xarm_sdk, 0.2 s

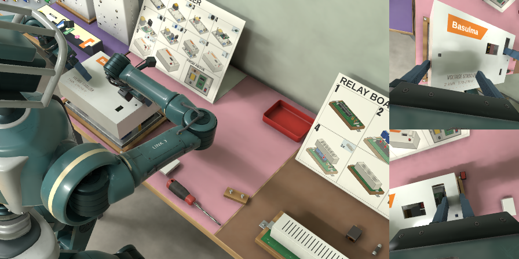R 445 38 127, 40 2 -92, -1 -100 -2, 27. L 379 271 137, 26 -40 -88, -12 -92 38, 110. Base. Camera -229 -790 1214, 48 44 -76, 67 -74 0
right.set_servo_cartesian([444.5, 38.3, 126.8, -178.5, -23.3, -0.9])
right.set_gripper_position(212)
left.set_servo_cartesian([379.0, 271.0, 137.2, 156.5, -16.6, -0.5])
left.set_gripper_position(850)
base.move(0.0, 0.0, 0.0)

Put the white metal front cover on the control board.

right.set_servo_cartesian([442.6, 41.7, 112.8, -177.1, -23.1, -1.8])
right.set_gripper_position(0)
left.set_servo_cartesian([378.0, 266.3, 123.1, 155.5, -17.0, -1.0])
base.move(0.0, -0.2, 0.0)
